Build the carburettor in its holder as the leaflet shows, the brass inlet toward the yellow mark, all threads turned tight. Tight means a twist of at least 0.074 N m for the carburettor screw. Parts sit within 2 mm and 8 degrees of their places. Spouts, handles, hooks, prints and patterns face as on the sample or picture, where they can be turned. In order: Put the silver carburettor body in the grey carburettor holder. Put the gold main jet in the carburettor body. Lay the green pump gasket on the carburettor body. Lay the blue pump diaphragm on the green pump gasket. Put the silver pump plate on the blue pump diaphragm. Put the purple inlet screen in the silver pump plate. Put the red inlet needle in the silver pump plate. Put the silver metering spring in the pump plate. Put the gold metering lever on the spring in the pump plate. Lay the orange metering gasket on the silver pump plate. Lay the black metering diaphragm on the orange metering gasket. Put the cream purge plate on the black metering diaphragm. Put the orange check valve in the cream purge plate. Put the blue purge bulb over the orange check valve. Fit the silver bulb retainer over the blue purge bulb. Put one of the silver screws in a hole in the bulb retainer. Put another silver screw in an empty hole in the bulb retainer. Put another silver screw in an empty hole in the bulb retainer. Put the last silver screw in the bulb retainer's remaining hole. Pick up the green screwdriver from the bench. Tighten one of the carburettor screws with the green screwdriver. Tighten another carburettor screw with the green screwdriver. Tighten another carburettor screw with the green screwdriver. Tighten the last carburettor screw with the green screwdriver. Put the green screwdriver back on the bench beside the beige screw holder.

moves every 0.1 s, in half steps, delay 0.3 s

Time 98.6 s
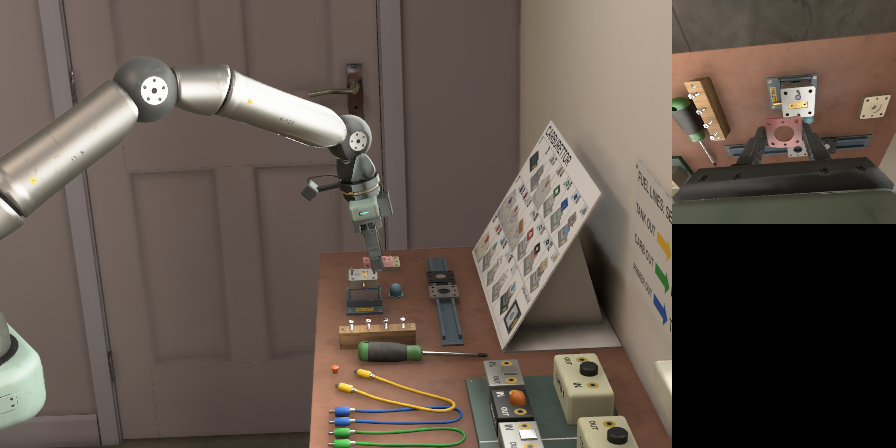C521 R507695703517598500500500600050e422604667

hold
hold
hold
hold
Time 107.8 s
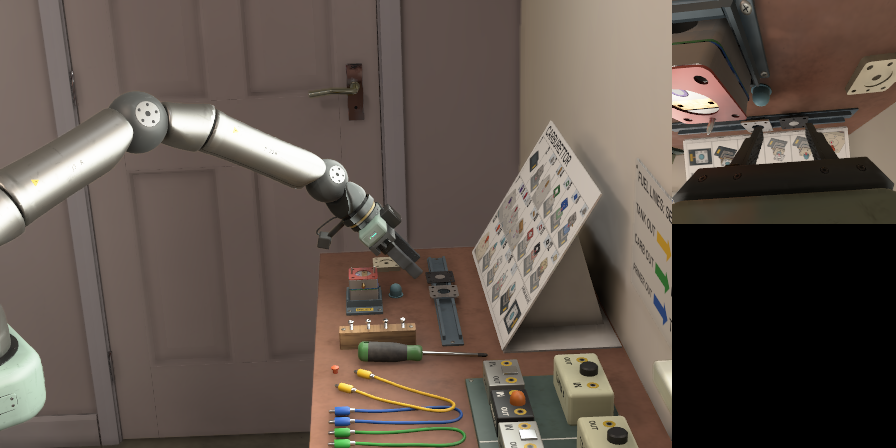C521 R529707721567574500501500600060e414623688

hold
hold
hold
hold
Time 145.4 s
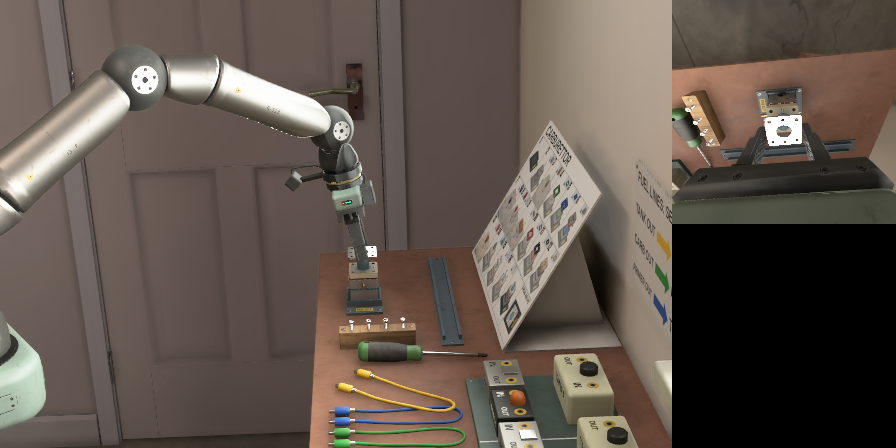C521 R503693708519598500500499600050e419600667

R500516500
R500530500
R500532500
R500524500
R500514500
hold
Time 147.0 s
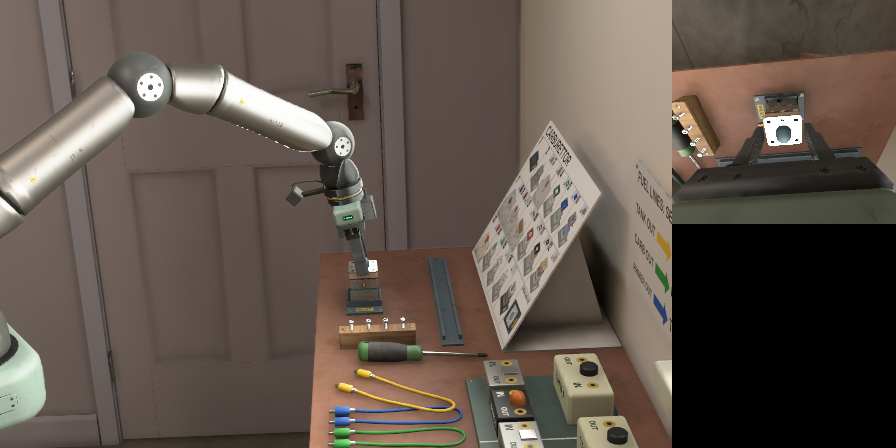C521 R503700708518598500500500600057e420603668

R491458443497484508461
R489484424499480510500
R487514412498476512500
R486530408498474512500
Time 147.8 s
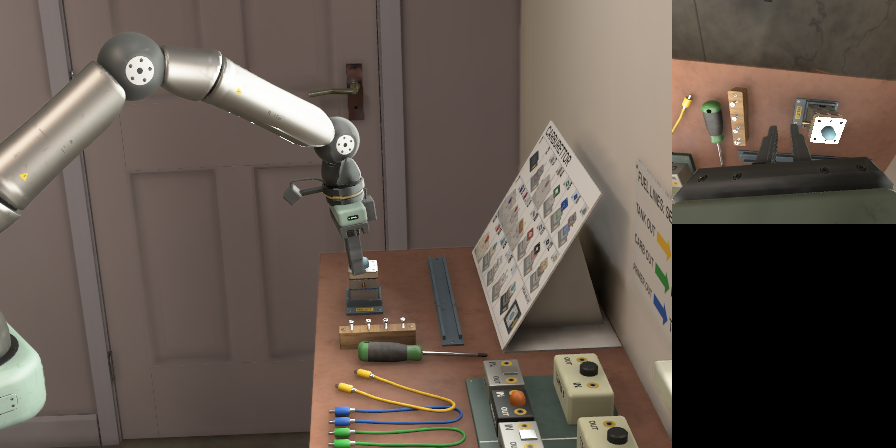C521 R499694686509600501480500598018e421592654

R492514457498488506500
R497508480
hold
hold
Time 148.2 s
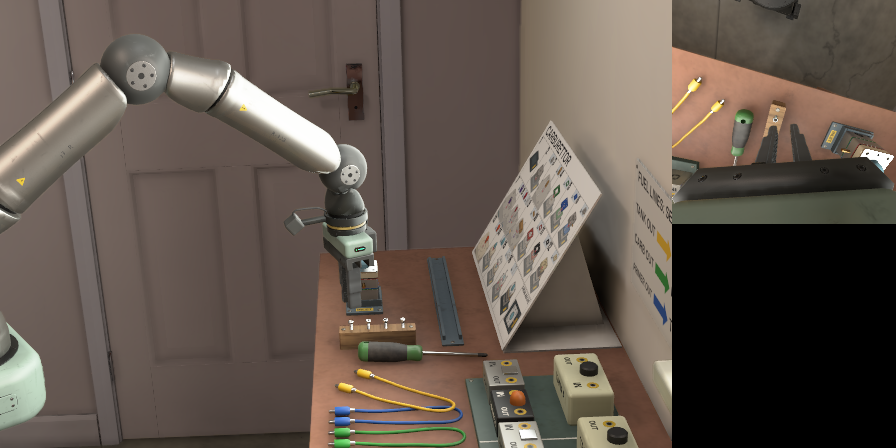C521 R497700668501600500464500593018e424592644

hold
hold
hold
hold
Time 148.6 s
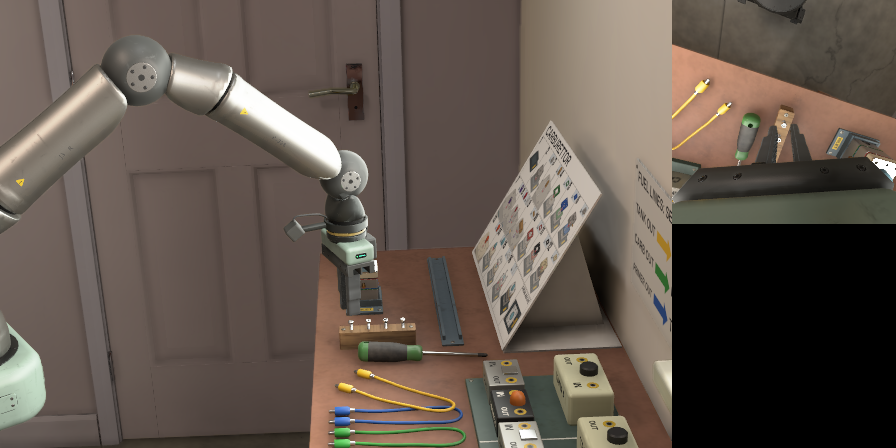C521 R496701666500600500462500592018e425592642

hold
R500514500
R500526500
R500526500
R500520500
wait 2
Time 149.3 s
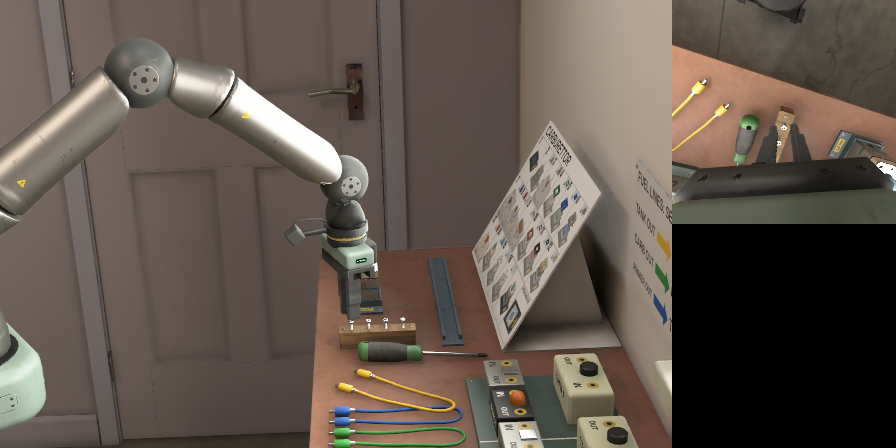C521 R496704666500600500462500592018e426593643

hold
hold
R500500500500500500489
hold
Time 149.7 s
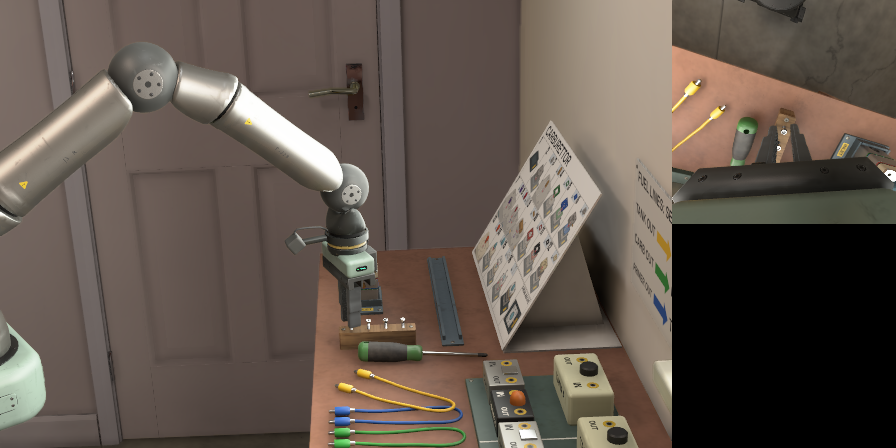C521 R496706666500600500462500592018e427594643

hold
hold
hold
R500502500500500500497
hold
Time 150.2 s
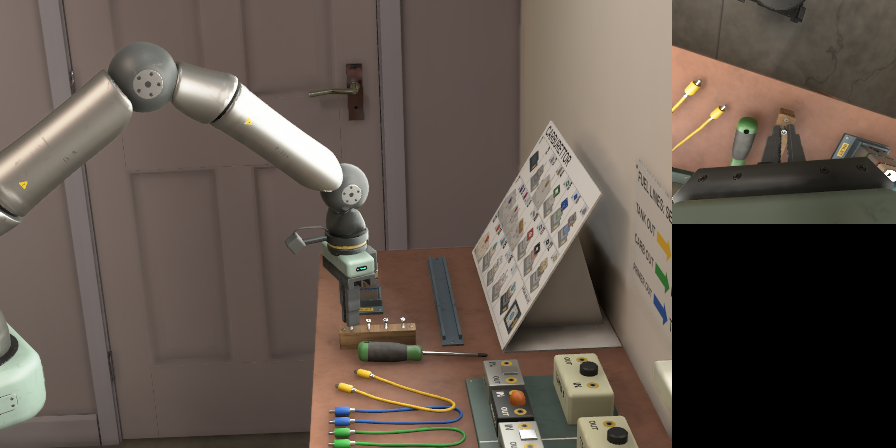C521 R496706666500600500462500592008e427594643

hold
R500484500
R500464500
R499438502
R499422508
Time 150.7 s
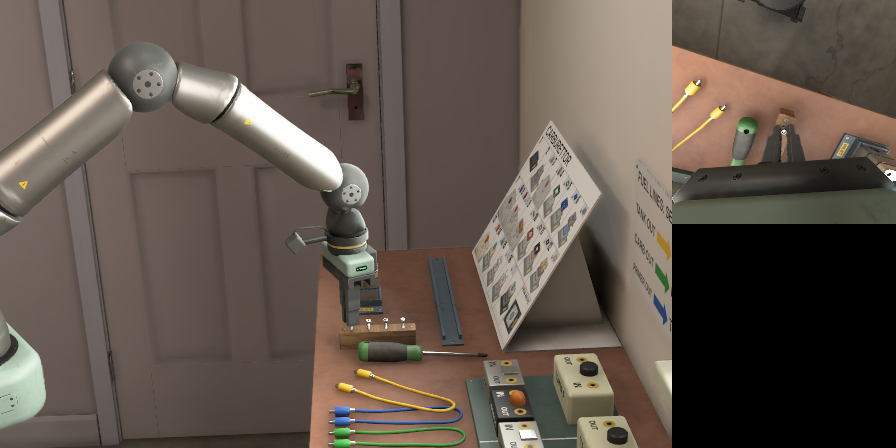C521 R496706666500600500462500592007e427594643

R501420528
R504428548
R505452570
R504476584
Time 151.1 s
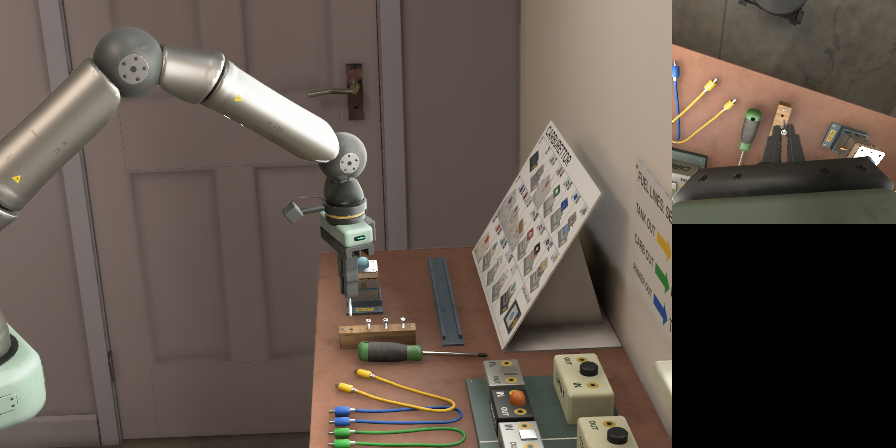C521 R496691667500600500462500592007e422589642

R503492592
R503498592
R502506588
R503516580
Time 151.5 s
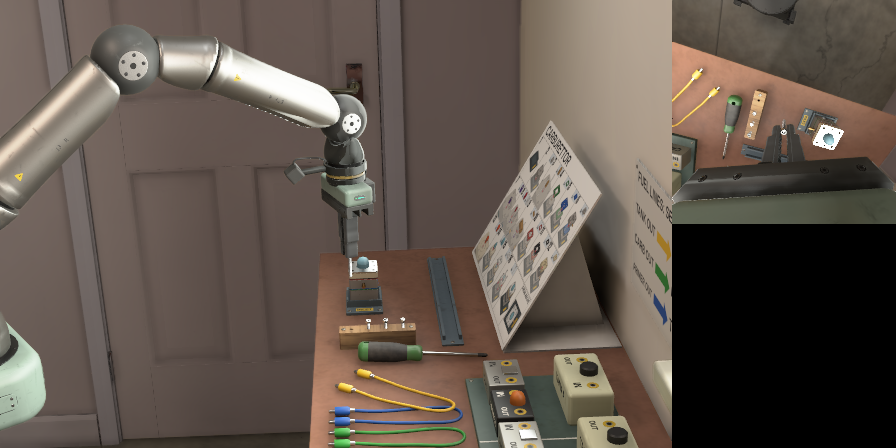C521 R497682681500600500462500592007e420589648

R503526550
R501530520
R501518503
hold
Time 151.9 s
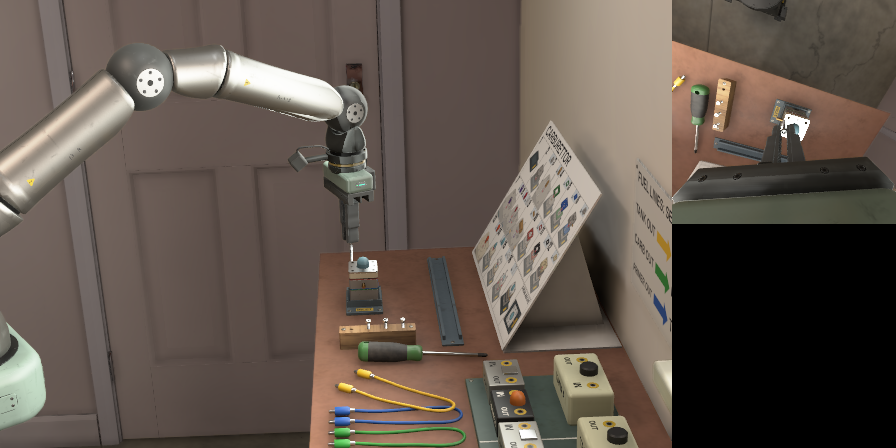C521 R498684702500600500462500592007e423598658

hold
hold
R500500500
hold
hold
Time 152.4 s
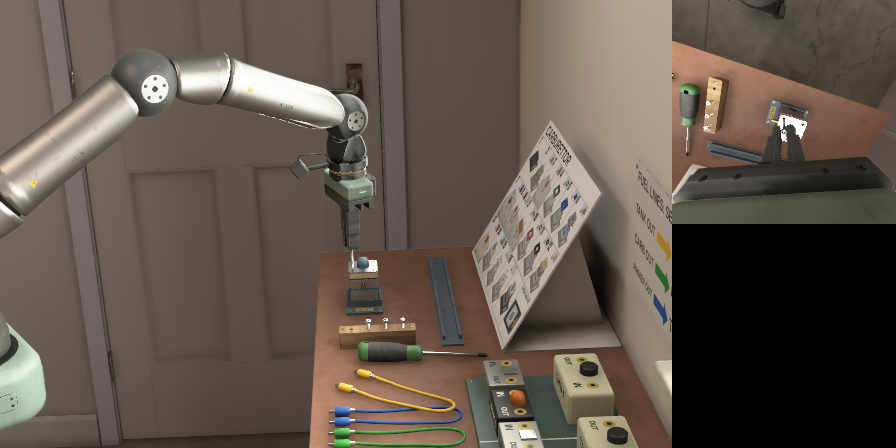C521 R498688703500600500462500592007e424600660

R500506500
R500512500
R500512500
R500510500
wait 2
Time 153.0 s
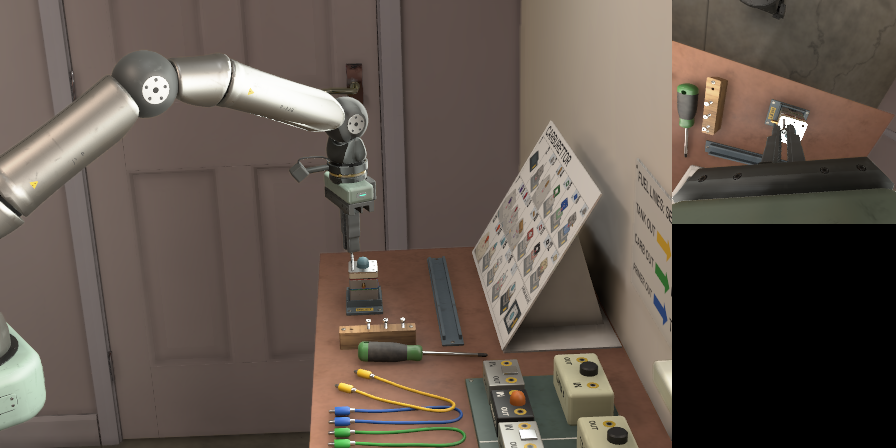C521 R498689703500600500462500592007e424601660

hold
R500512500
R500524500
R500530500
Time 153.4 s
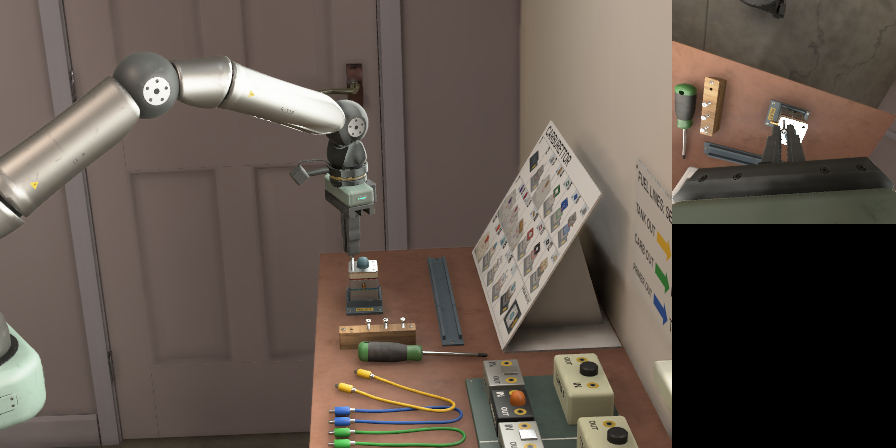C521 R498690703500600500462500592007e424601660

R500528500
R500522500
R502514501
hold
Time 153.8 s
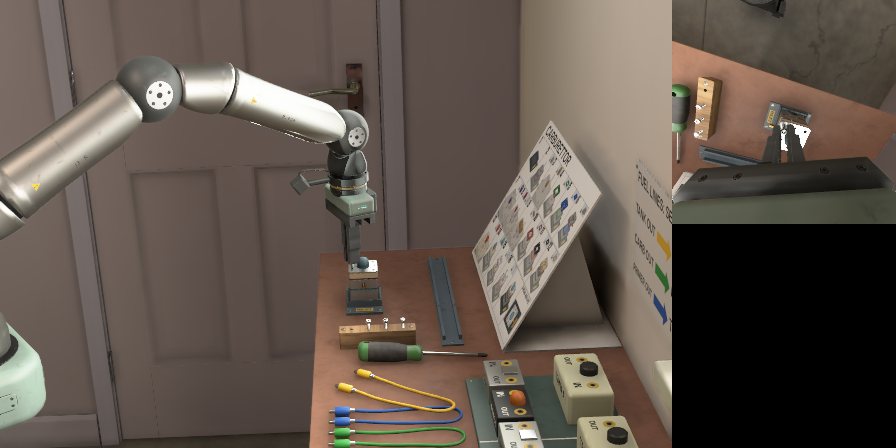C521 R498695703500600500462500592007e425603661

R500502500
hold
hold
R500502500500500500507
hold
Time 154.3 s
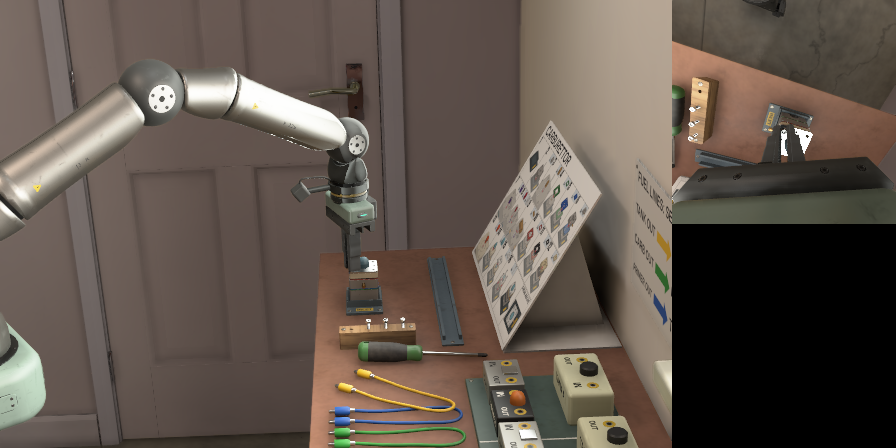C521 R498698703500600500462500592007e426605661

hold
hold
hold
hold
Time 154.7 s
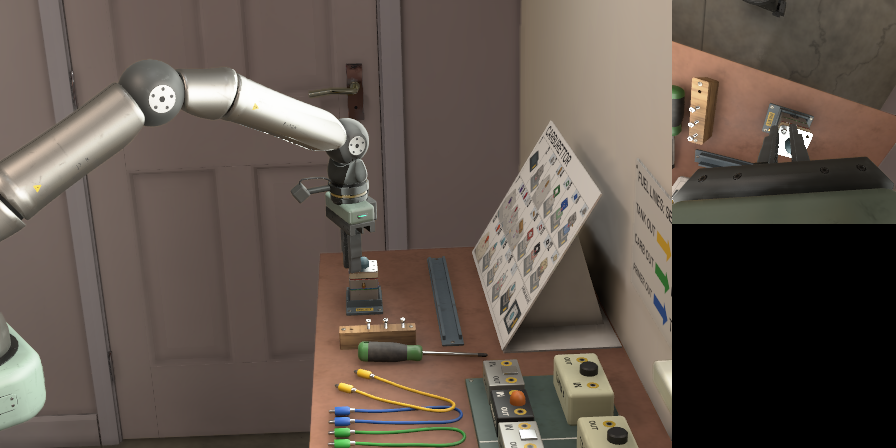C521 R498698703500600500462500592014e426605661

R501480496
R502464488
R507474456
R511498421500500500504
R515514405
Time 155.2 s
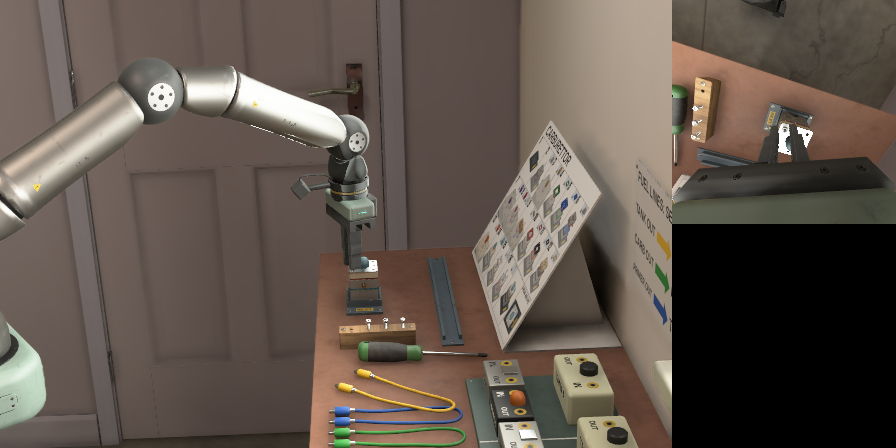C521 R498695703500600500462500592014e425604661

R514522403
R513526405
R513526409
R510520429
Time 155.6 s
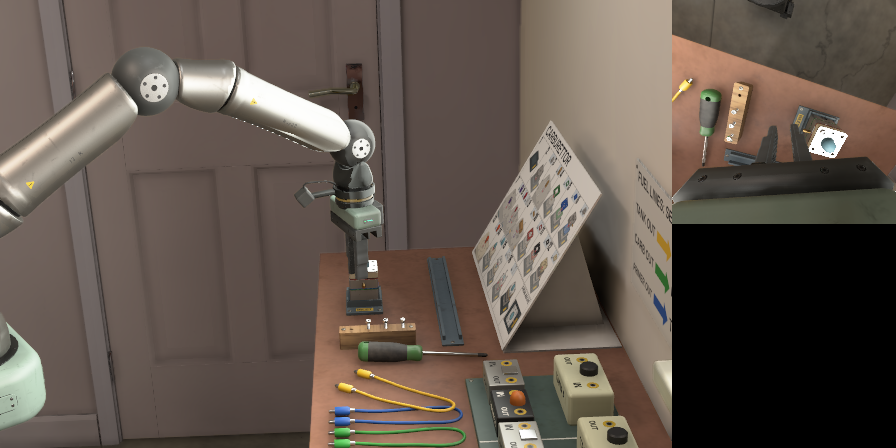C521 R501695685500600500462500592018e426598653

R507514451
R502506475
hold
hold
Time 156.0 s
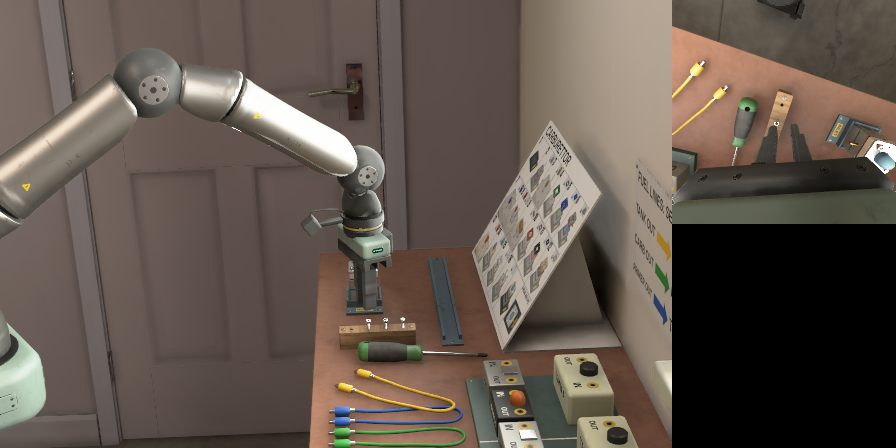C521 R503701668500600500462500592018e428597644

hold
hold
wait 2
R502514501
R502526501
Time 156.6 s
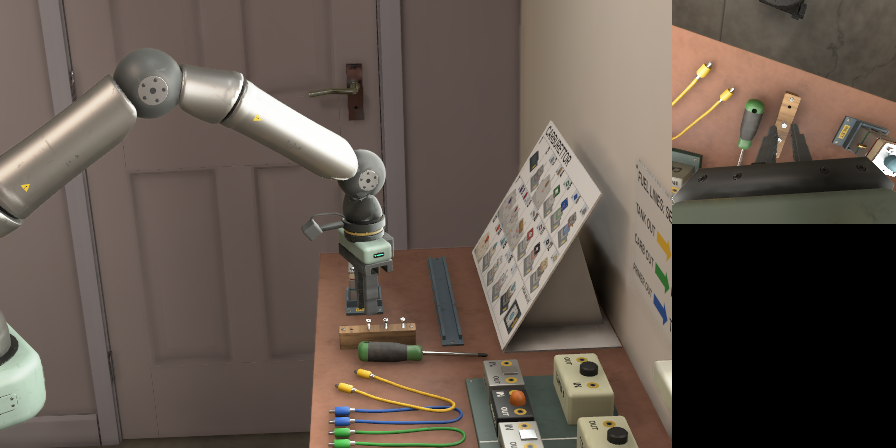C521 R503701666500600500462500592018e429597642

R500526500
R500518500
R500510500
hold
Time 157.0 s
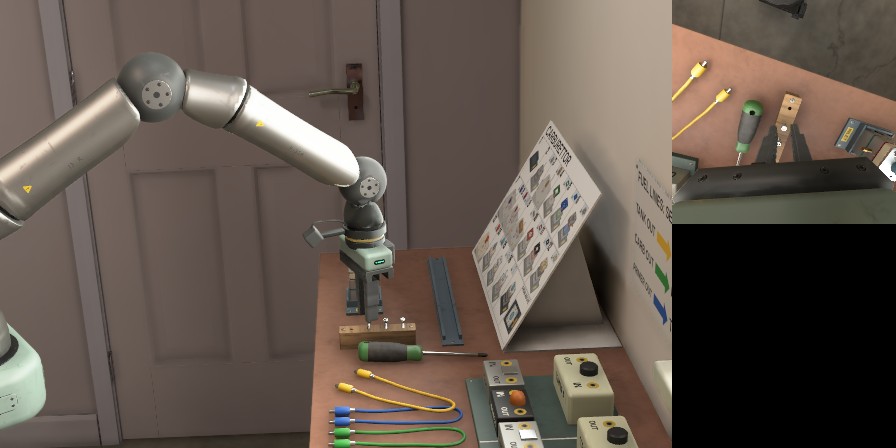C521 R504705666500600500462500592018e430598643

hold
hold
R500500500500500500488
hold
hold
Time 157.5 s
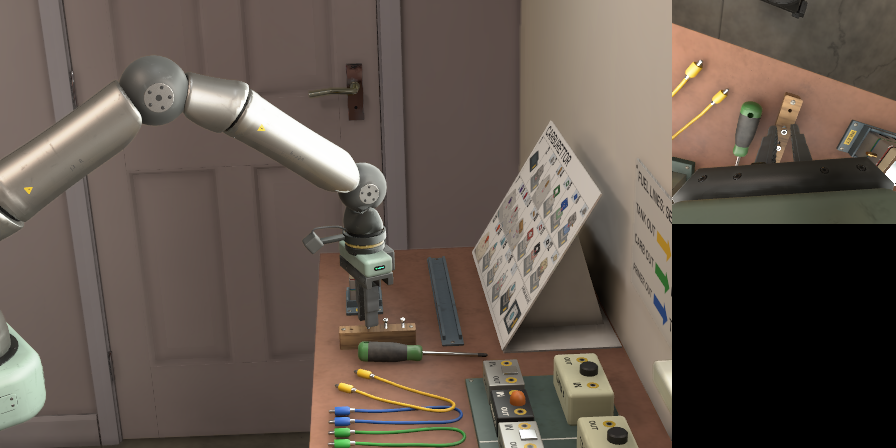C521 R504706666500600500462500592018e430599643

hold
R500500500500500500497
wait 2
R500482500
R500462500
R499436502
R501418509
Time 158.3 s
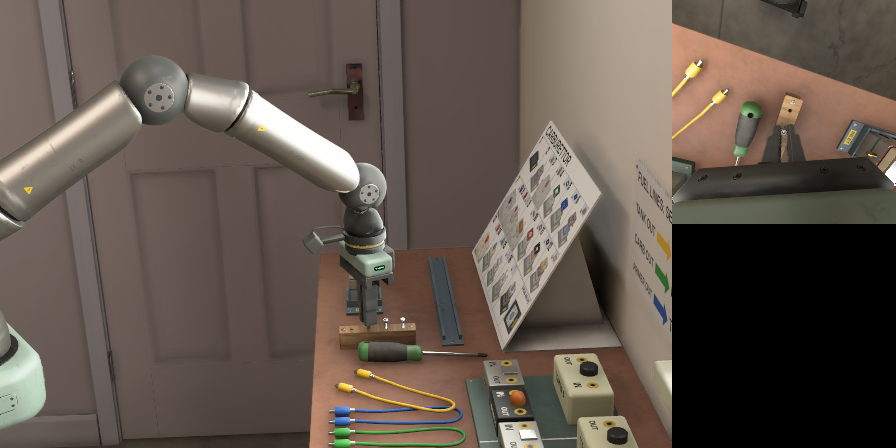C521 R504706666500600500462500592007e430599643

R503414527
R503422546
R505444568
R506466583
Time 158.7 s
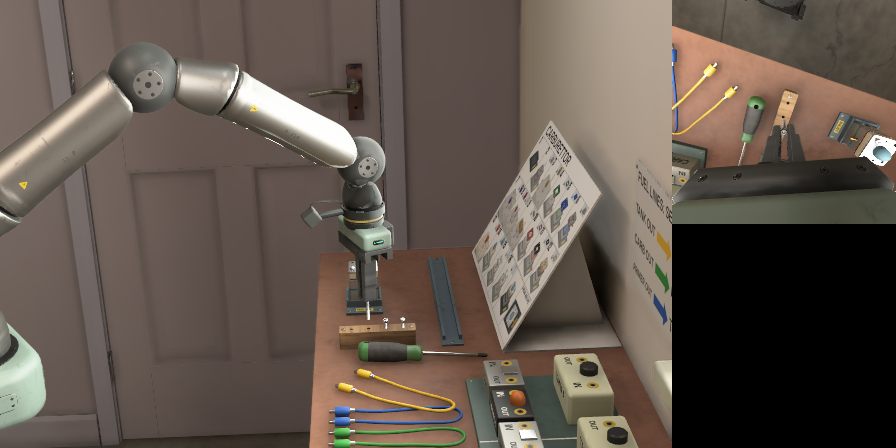C521 R504693667500600500462500592007e426594642

R507484592
R509494594
R508500596
R507504594
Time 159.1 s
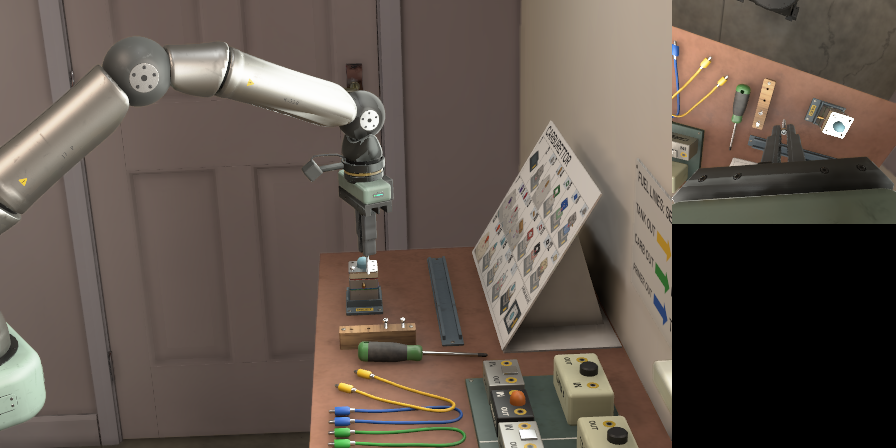C521 R505680681500600500462500592007e425594648

R506516585
R506534572
R505540544
R503536516
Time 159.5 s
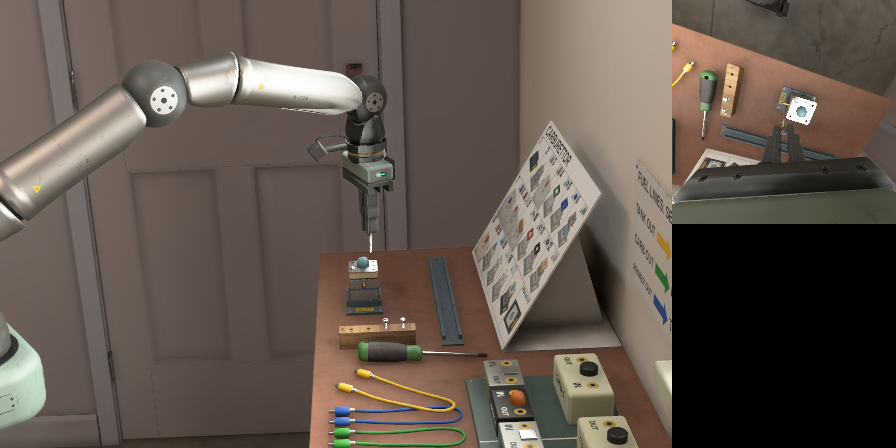C521 R506679702500600500462500592007e428606659

R499520502
hold
hold
hold
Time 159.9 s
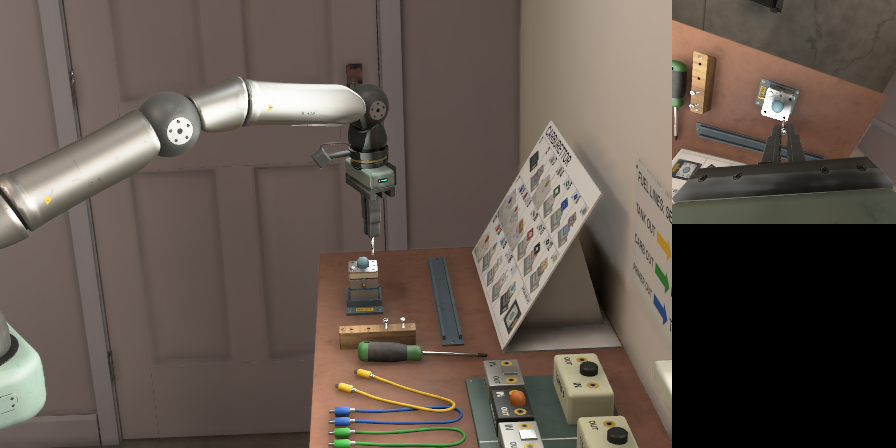C521 R507686712500600500462500592007e430619666

hold
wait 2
R500506500
R500512500
R500514500
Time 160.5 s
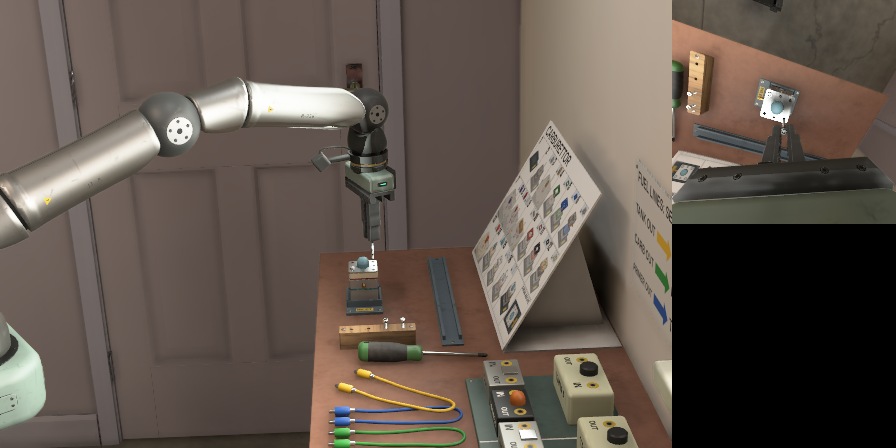C521 R507688712500600500462500592007e430618666

R500510500
R500506500
hold
hold
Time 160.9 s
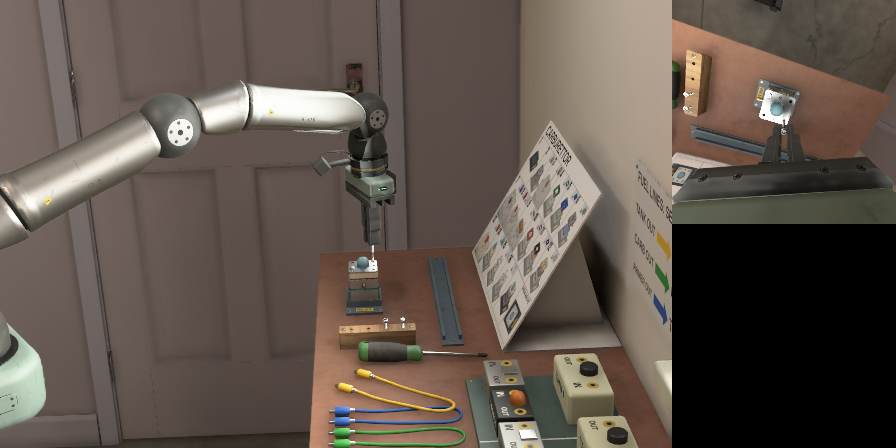C521 R507690712500600500462500592007e430619666

hold
R500512500
R500524500
R500530500
R502526501
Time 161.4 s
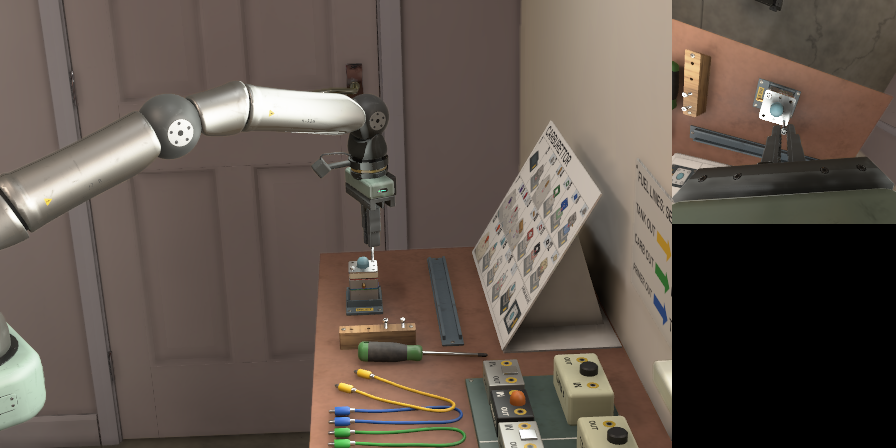C521 R507691712500600500462500592007e430619666

R502520501
R500514500
R498508499
R500502500
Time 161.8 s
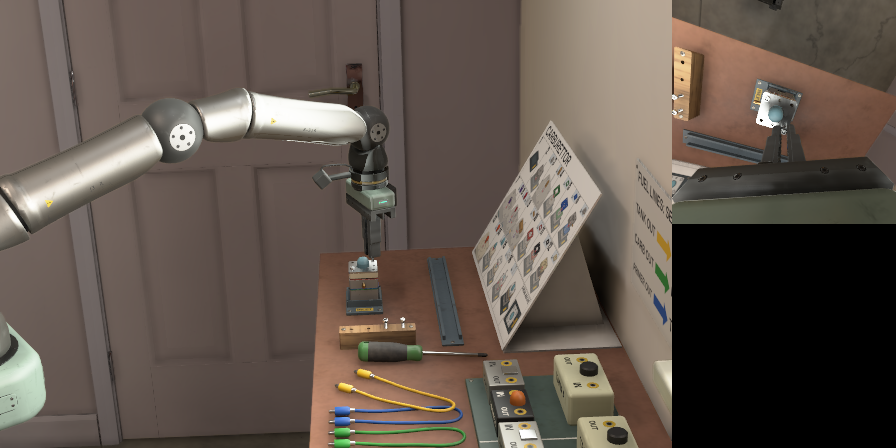C521 R507696712500600500462500592007e431622666

hold
hold
R500502500502500501507
hold
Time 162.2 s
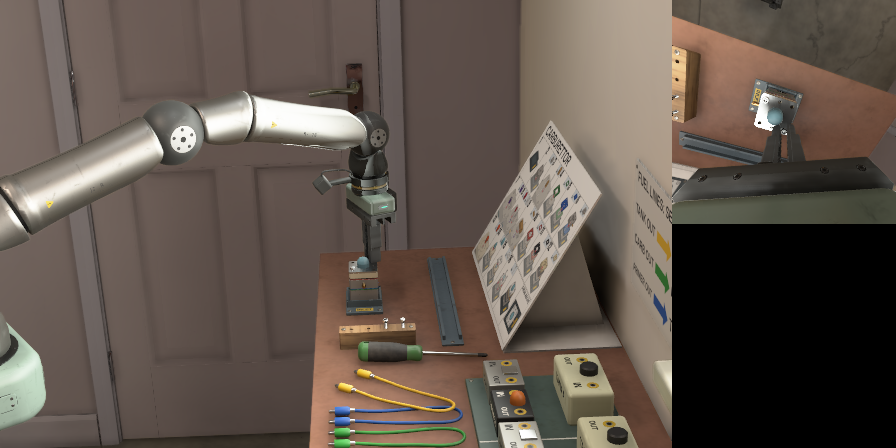C521 R507698712500600500462500592007e431622666

hold
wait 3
R501482498
R500464494500502500500
R501460473500512500500
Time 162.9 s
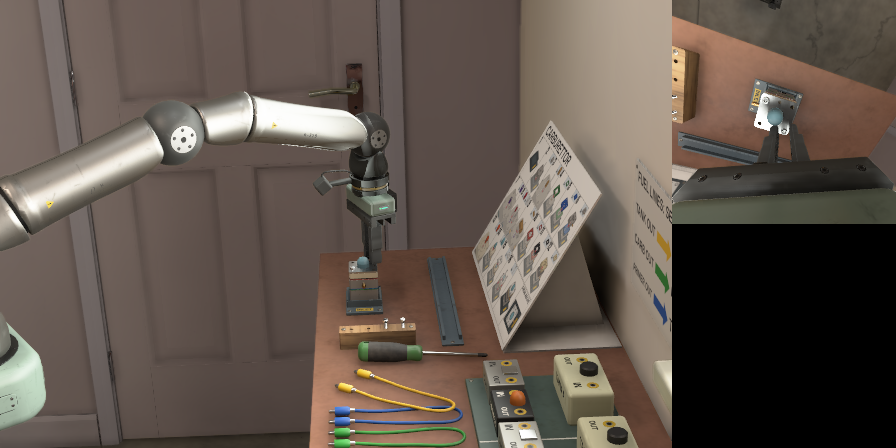C521 R507698712500600501462499592014e431622666

R504468453499524502504
R505486438499530502500
R505508434498532499500
R505518434500532500500
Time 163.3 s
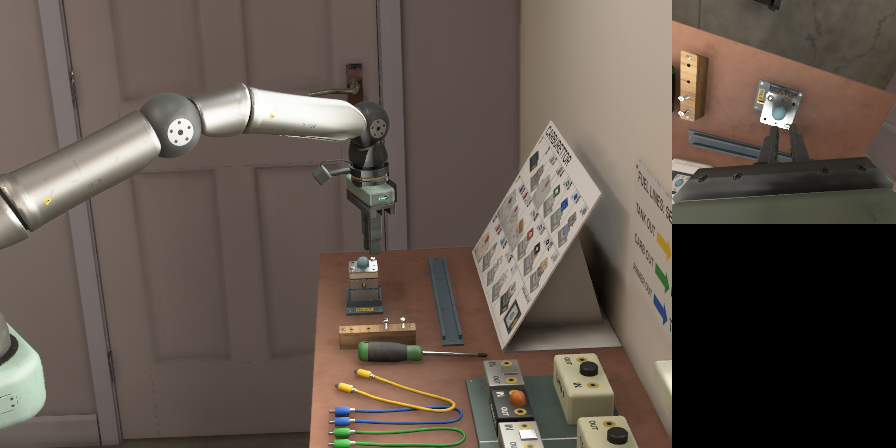C521 R507693710500600501466499594014e430617664

R505518434500534500500
R505518432500534500500
R504518436500532500500
R507520434500532500500
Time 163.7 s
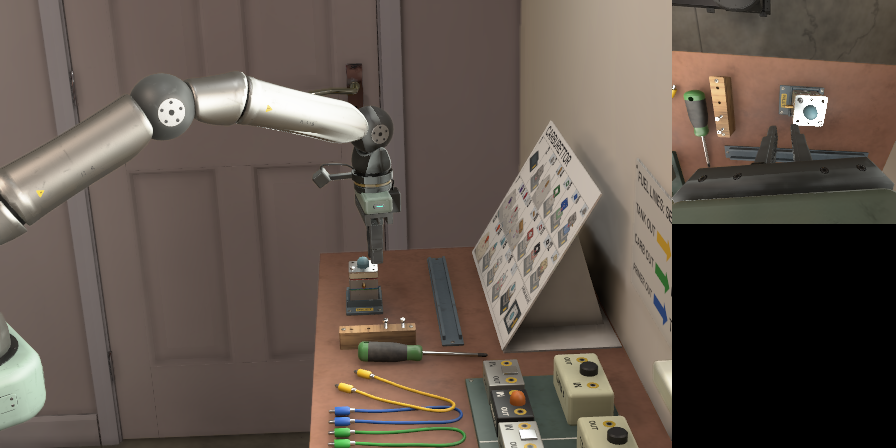C521 R508693696500600501489499599018e430609658

R505518434500532500500
R504518436500532500500
R505516440500530500500
R504514453500524500500
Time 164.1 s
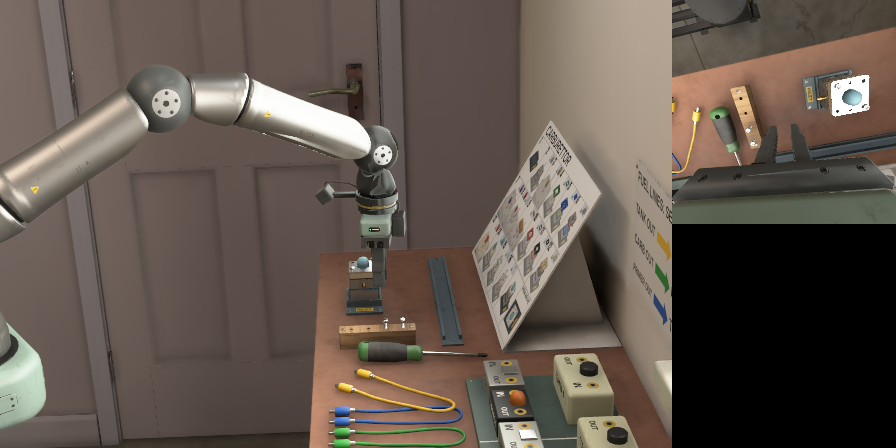C521 R509696683500600501512499599018e430605653

R503508469500516500500
R501504485
hold
hold
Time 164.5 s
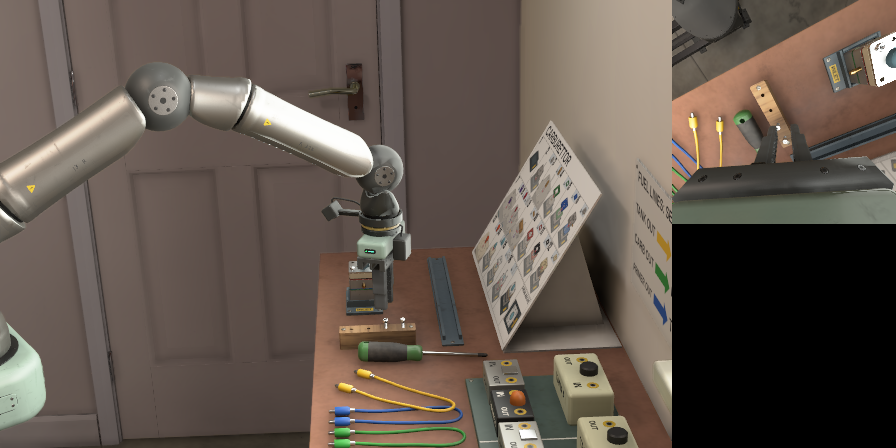C521 R510701668500600501537499593018e431603648

R500500500
hold
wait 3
R500514500
R501526498
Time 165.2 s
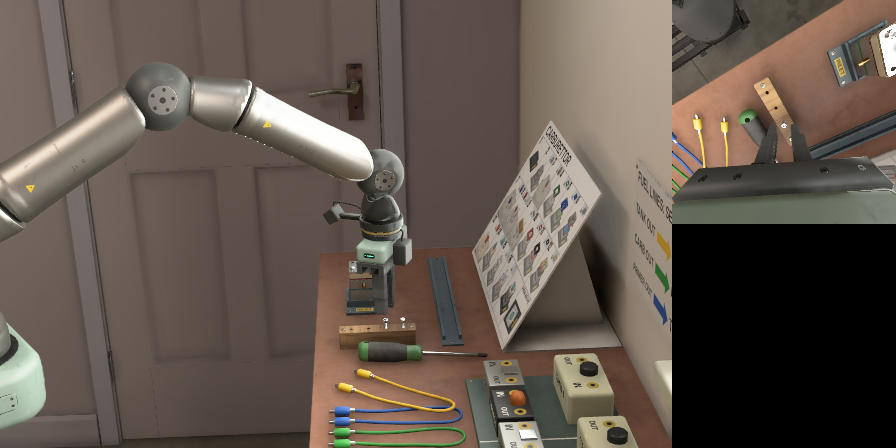C521 R511701666500600501539499592018e431603647

R501526498
R500518500
R499510502
hold
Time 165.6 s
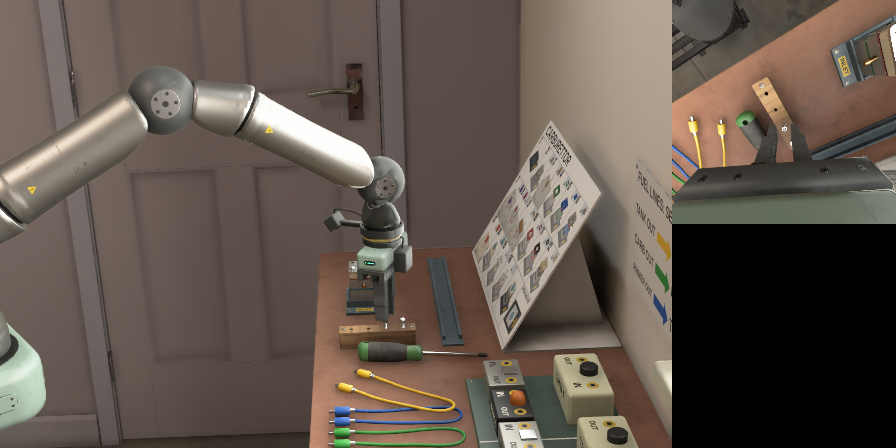C521 R511705665500600501539499592018e432604647

R500500500
hold
R500500500500500500488
R500500500
hold
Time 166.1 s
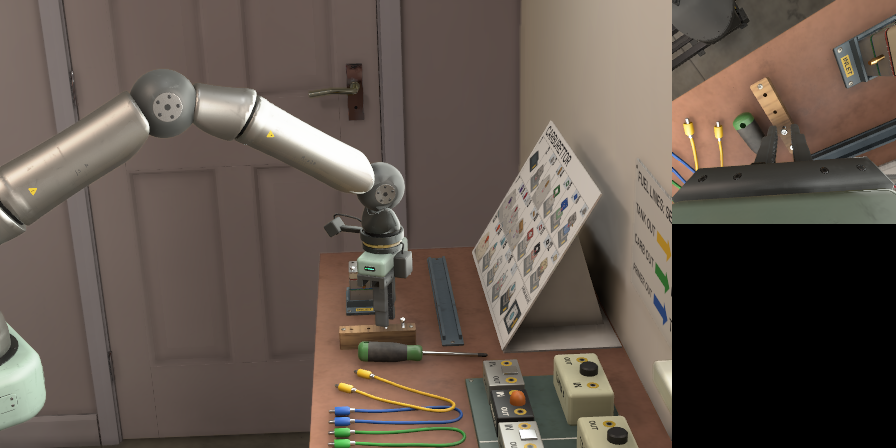C521 R511706666500600501539499592018e432606648

hold
R500500500500500500497
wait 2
R500484500
R500462500
R499438502
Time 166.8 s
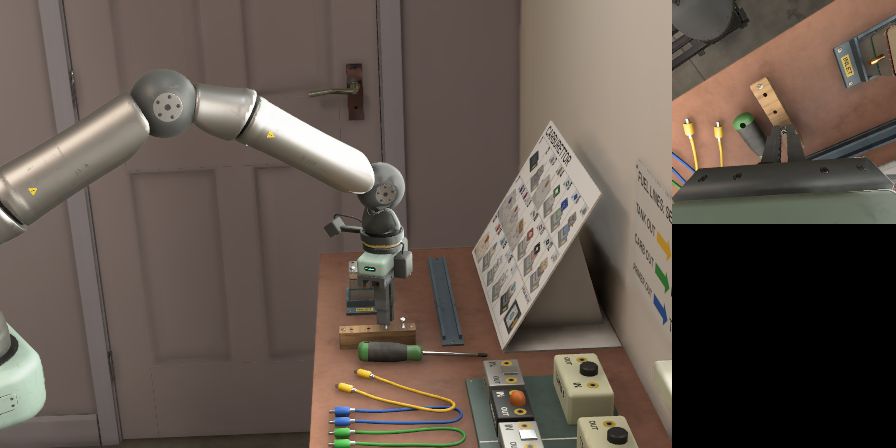C521 R511707666500600501539499592007e432606648

R499422508
R499420527
R495430549
R493454572
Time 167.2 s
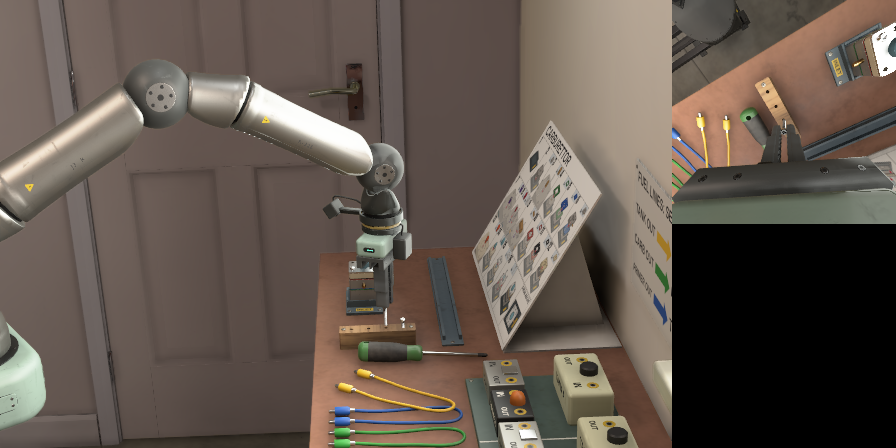C521 R511696666500600501539499592007e430602647

R492474586
R490490592
R490498592
R492508588
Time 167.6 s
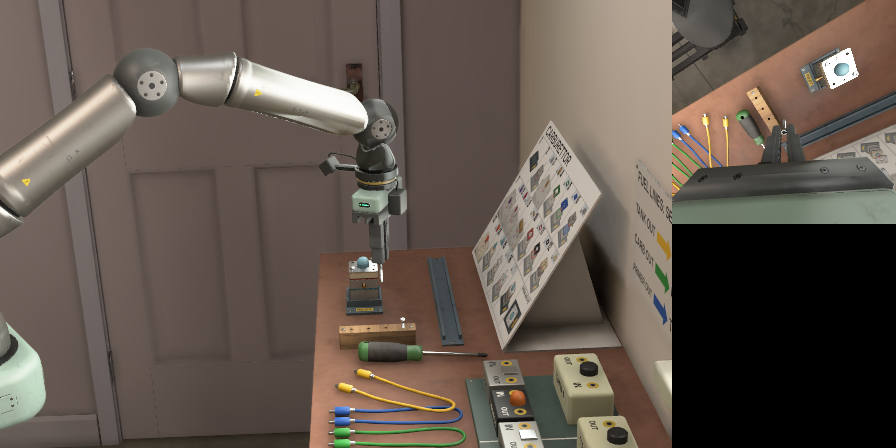C521 R510684676500600501539499592007e427598651

R493516578
R495524549
R499530521500500500500
R501520503
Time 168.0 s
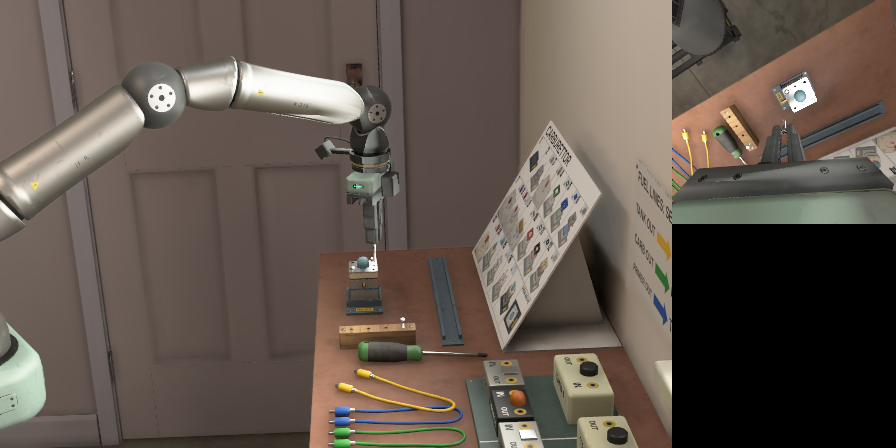C521 R508683696500600501539499592007e427605660

hold
hold
hold
hold
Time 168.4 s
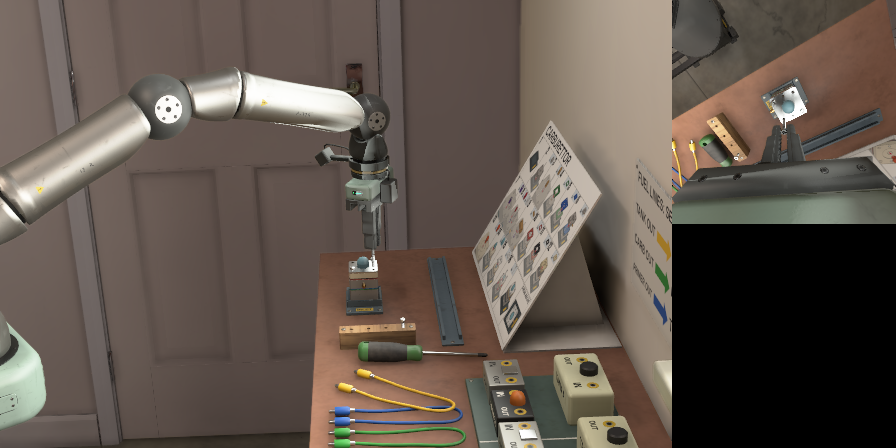C521 R507688703500600500540500592007e427611664

R500500500
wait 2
R500506500
R500512500
R500512500
R500510500
hold
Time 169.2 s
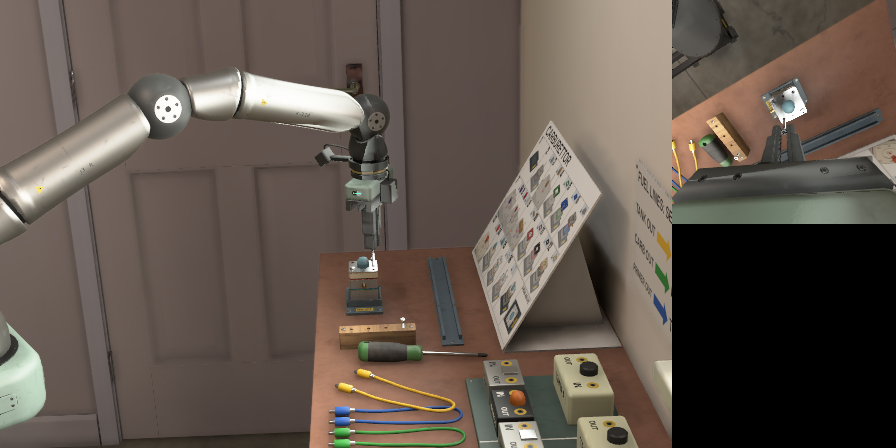C521 R507688703500600501539499592007e427611664

hold
hold
R500512500
R500524500
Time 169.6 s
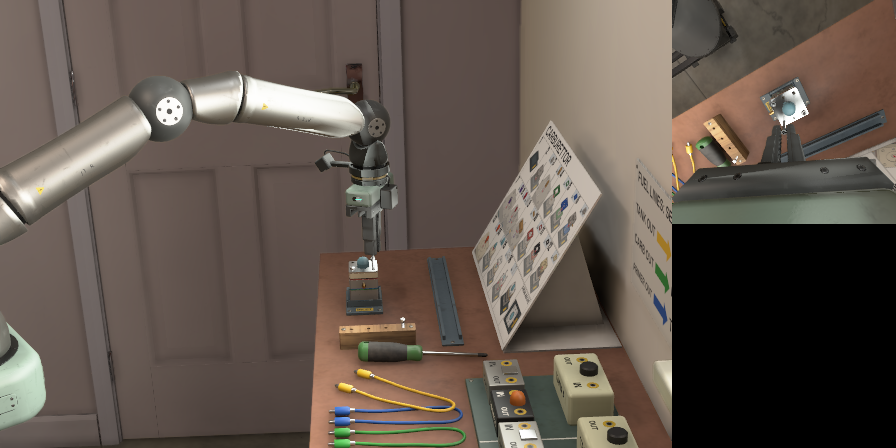C521 R507691703500600500539500592007e428612664

R500530500
R500528500
R500522500
R500514500
